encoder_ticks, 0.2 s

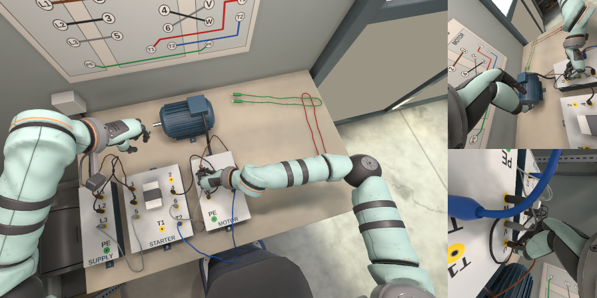R joints 78 39 -73 109 -148 46 148, 499 69 87, 71 16 -69, -25 97 -3, 0, tips 13 31 104, 13 49 106, 6 38 52. L joints 84 65 -41 87 132 -98 16, 548 200 298, 0 0 -100, -53 85 0, 10, tips 13 -23 104, 13 -55 106, 6 -37 62. Torso joints 232. Base. Camera 331 86 781, 30 -14 -94, -27 -96 6
2933,2491,1215,3285,359,2567,3733,0,13,31,104,13,49,106,6,38,52,3008,2788,1582,3043,3550,934,2228,10,13,-23,104,13,-55,106,6,-37,62,232,0,0,2048

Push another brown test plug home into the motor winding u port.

2923,2487,1212,3273,358,2558,3727,0,18,69,80,22,11,79,6,38,52,3009,2786,1581,3039,3549,933,2226,10,13,-23,104,13,-55,105,6,-37,62,232,0,0,2048
